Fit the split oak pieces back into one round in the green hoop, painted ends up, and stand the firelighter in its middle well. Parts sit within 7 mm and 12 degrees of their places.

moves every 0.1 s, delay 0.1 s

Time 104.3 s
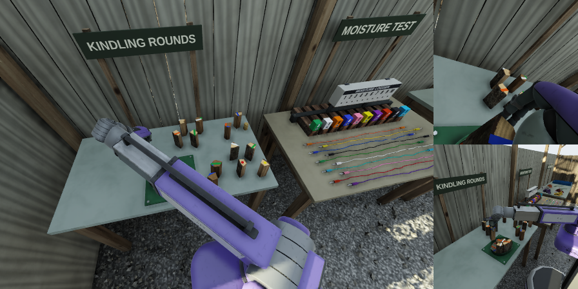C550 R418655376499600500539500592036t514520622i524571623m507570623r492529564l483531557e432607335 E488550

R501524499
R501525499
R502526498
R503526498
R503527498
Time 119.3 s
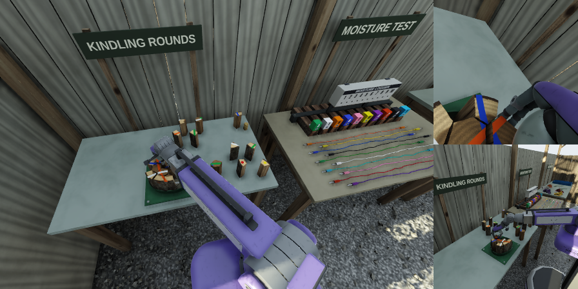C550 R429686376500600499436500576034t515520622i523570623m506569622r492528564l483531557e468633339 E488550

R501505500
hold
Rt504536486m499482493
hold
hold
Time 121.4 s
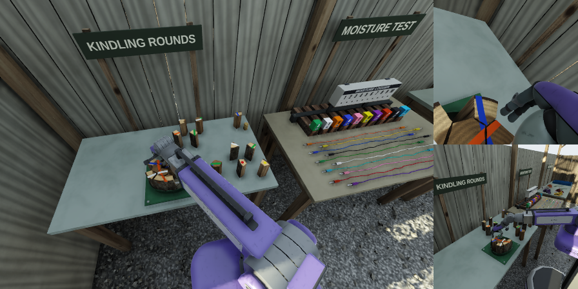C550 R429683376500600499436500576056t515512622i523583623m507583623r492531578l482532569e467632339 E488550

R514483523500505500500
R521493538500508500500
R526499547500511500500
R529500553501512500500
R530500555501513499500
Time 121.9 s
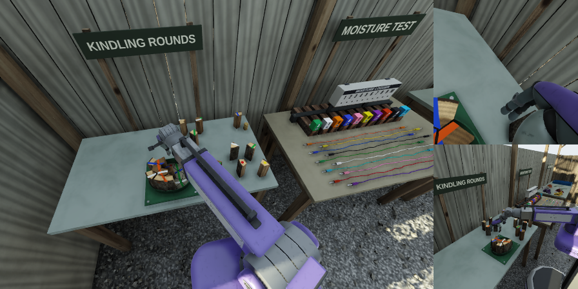C550 R437678391500600499445501583059t515511622i523584623m507585623r492531578l482532570e470626348 E488550

R530500555501513499500
R530500555500513500500
R530500555501513500500
R530500555501513500500
R530500555501513499500
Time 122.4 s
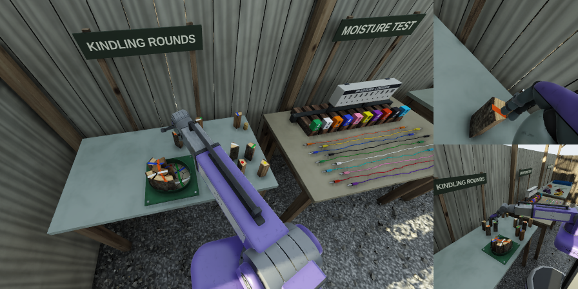C550 R450678417500600499463501593059t515511622i523584623m507585623r492531578l482532570e476626369 E488550

R531500555501513500500
R530500554501512500500
R531499555501513500500
R530499553501512499500
R529499552501512499500
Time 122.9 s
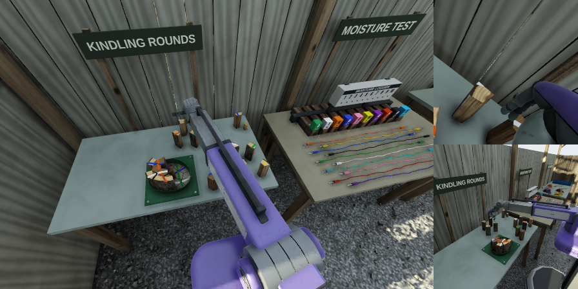C550 R463679443500600499483501599059t515511622i523584623m507585623r492531578l482532570e482627391 E488550

R524500543501510500500
R518500532501508500500
R510499517
hold
hold
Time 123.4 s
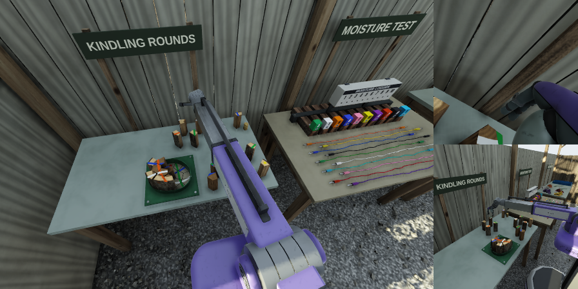C550 R472679459500600500495500600059t515511622i523584623m507585623r492531578l482532570e485628407 E488550

hold
hold
R501499499500501500500
R501502499t500502500i500498500m500497500
R501507499t500503500i501500500m500498500
R501514499500501500500t501515498i500494500m499492499r500499497l500500498
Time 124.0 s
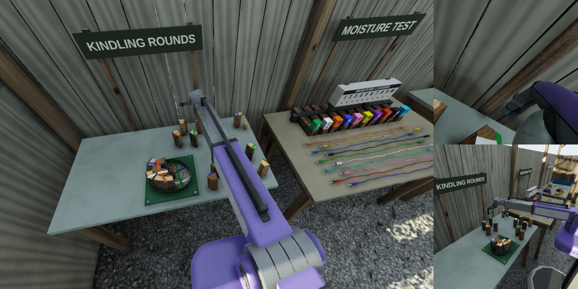C550 R472679459500600500496500600058t515511622i523584623m507584623r492531578l482532570e485628408 E488550

R501521499t500501500i500499500m500499500r500500499l500500501
R501523499t500501500i500497499m500497500
R501518499t500501501i500495500m500495501
R501510499t500507500i500491500m500491500
Rt500504500i500490500m500489500
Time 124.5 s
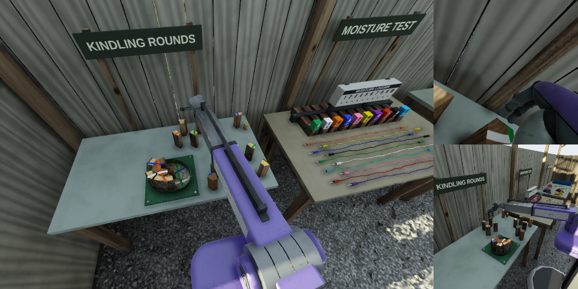C550 R472688459501600500497500600046t515517622i524579623m506578623r492531578l482532570e485635408 E488550

Rt500495500i500495500m500499500
Rt501506499i500496500m500496499
Rt502523494i499491498m499490496r500499496l501500497
Rt504536488i498485497m499484494l502499496
Rt503536486i498482496m499482493r500499496
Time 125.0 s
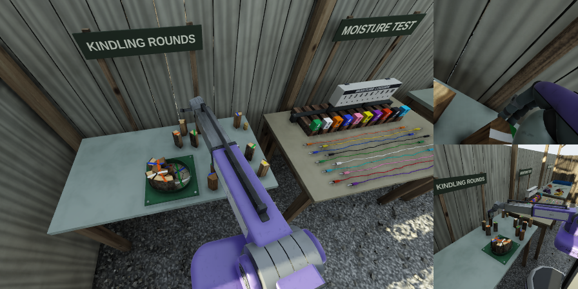C550 R472689459501600500497500600039t515519622i524572623m506572623r492531577l482532570e485636408 E488550

Rt503537486i498479495m500480493r500499496l502499496
Rt503536486r500499496l501499496
Rr500499496l501499496
Rr500499496l501500496
Rr500499496
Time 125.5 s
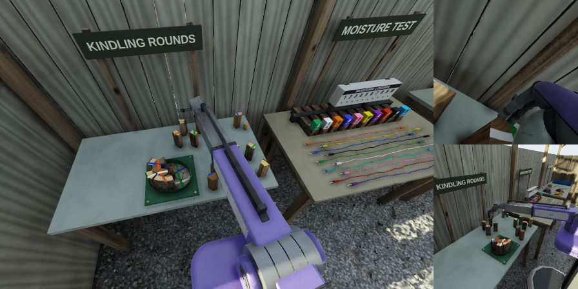C550 R472689459501600500497500600037t515520622i524572623m507572623r492530571l483530563e485636408 E488550

Rr500499496l501500498
Rr500499496l500500498
hold
R501499499t504537485m498479492r500500496l500501499
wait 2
R501494499
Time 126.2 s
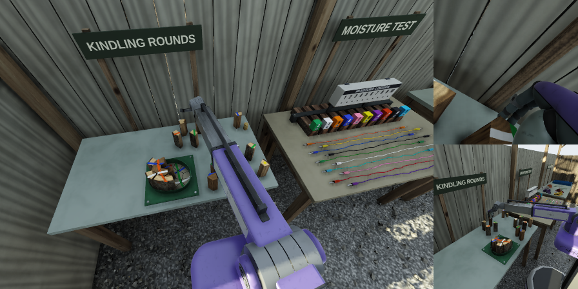C550 R472689459501600500497500600037t515520622i524572623m506572623r492528565l483530557e485636408 E488550

R501487499
R501473499500502501500
R501460499500503501500
R501447499500504500500
R501441499500503500500
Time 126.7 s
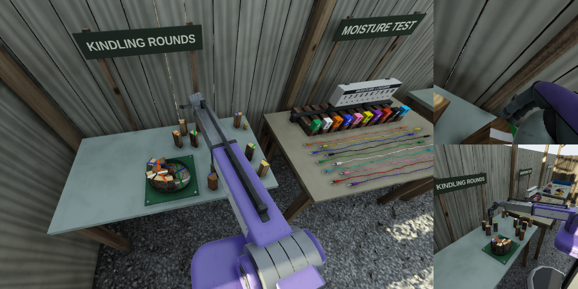C550 R472682459500600500499500600037t515520622i524572623m506572623r492528565l483531557e485630407 E488550

R500439498500504500500
R498443495500504500500
R490454484500505500500
R481469472500505500500
R472484460500506500500
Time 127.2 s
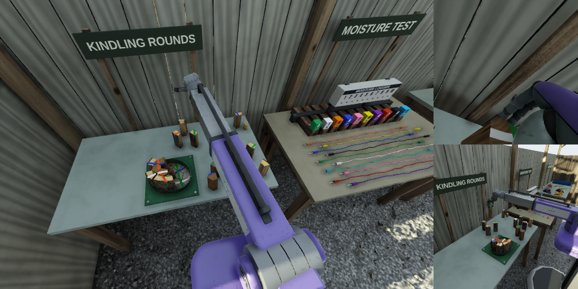C550 R470656457500600500505500600037t515520622i524572623m506572623r492528565l483531557e482608405 E488550

R468494454500506500500
R465498450500506500500
R466499450500506500500
R466499449500506500500
R466498449500506500500
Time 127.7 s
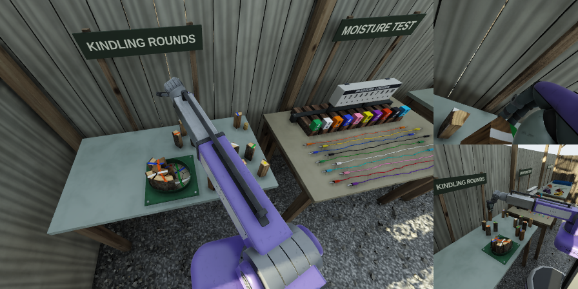C550 R456652436500600500515500599037t515520622i524572623m506572623r492528565l483531557e468605386 E488550

R465498450499505500500
R468498454499505500500
R475499463499504500500
R483498474499503500500
R492498487
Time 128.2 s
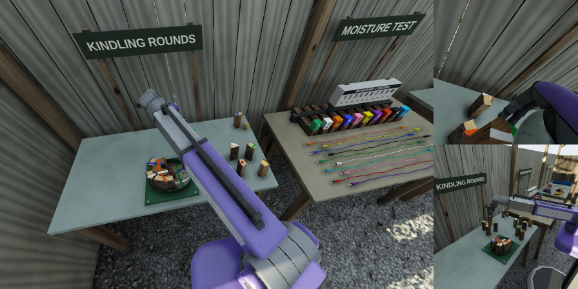C550 R440652414500600500524500597037t515520622i524572623m506572623r492528565l483531557e454605367 E488550

hold
R501499499500500500500
hold
hold
B497500500
B487500500
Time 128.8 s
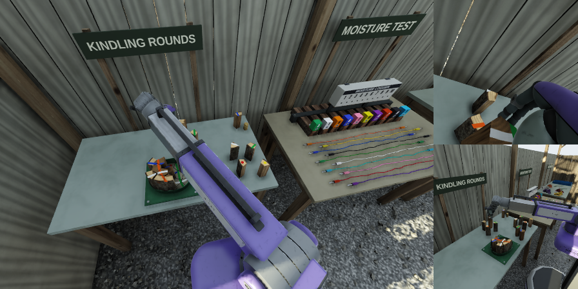C550 R438652411501600500525500597037t515520622i524572623m506572623r492528565l483531557e451605364 E488550

B472500500
B457500500
B446500500
B440500500
B437500499
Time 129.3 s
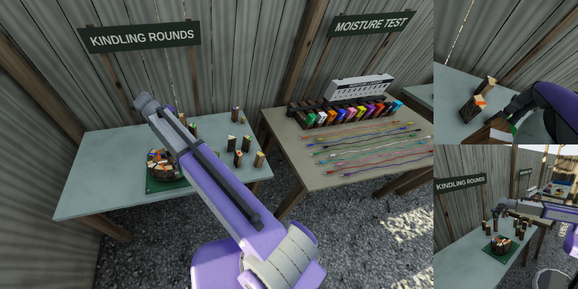C550 R434651412501600500527500596037t515520622i524572623m506572623r492528565l483531557e446603368 E488550

B439500499
B444500500
B453500501
B465500500
Rt505537485r499501498l501500500 B479500500
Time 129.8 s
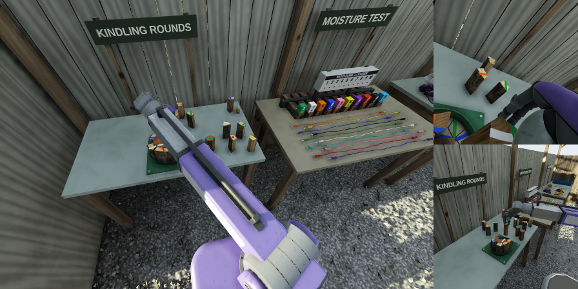C550 R435647413501600500526500597037t515520622i524572623m506572623r492528565l483531557e448599368 E488550

hold
hold
hold
hold
hold
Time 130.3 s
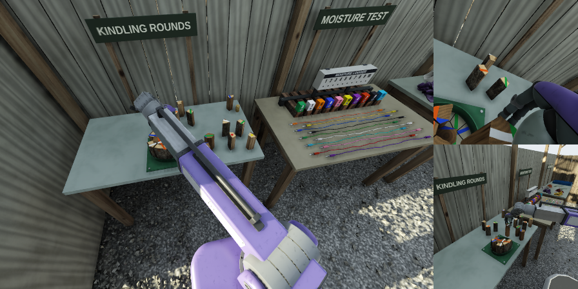C550 R435653417501600499527500596037t516520622i524572623m506572623r492529564l483531557e447605370 E488550

hold
hold
R502501500499499500500
R502505501499497501500
R502512501
R502518500
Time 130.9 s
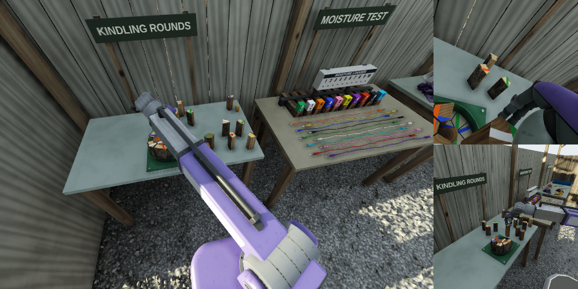C550 R435655418500600499525501597037t516520622i524572623m506572623r492529564l483531557e447606371 E488550

R502523499
R501526499
R501526499
R501527500499500500500
R500526503497500501500
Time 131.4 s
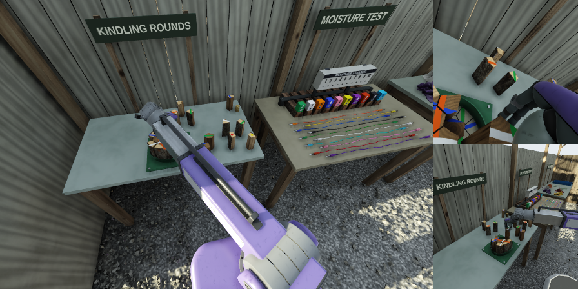C550 R435666418500600499524501597037t516520622i524572623m506572623r492529564l483531557e448615371 E488550

R498526506494500502500
R496526506493500502500
R497526505494500502500
R498525502
R501523501
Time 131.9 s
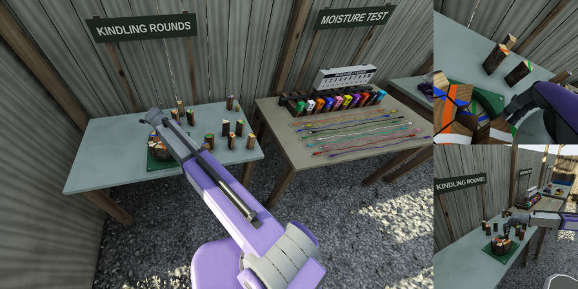C550 R433679420498599490524510597037t516520622i524572623m506572623r492529564l483531557e447625377 E488550

R501520499
R501515499t503537485m500480493
R501510499
R501505500
hold
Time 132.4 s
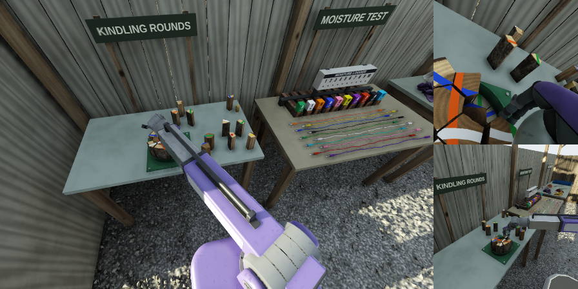C550 R433688420498599490524511596037t515520622i524572623m507572623r492529564l483531557e447633377 E488550

R501500500
hold
R501499499
hold
Rt502520495i498490498m499490497r500500499
Rt501500500i499500500m500499500r500500499l499500500
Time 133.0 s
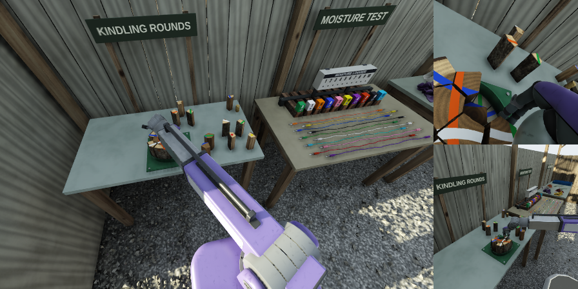C550 R433688420497599490524510596037t515520622i524572623m508572623r492529564l483531557e447633377 E488550

R501499500t500499500i500501500m500501500r499500500l499500500
Rr499500500l501500500
Rt500501500i501501500m500501500r500500501l501500500
Rt500500499i500501500m500501500r501500500
Rt500496500i500505500m500505500r500500501l501500501
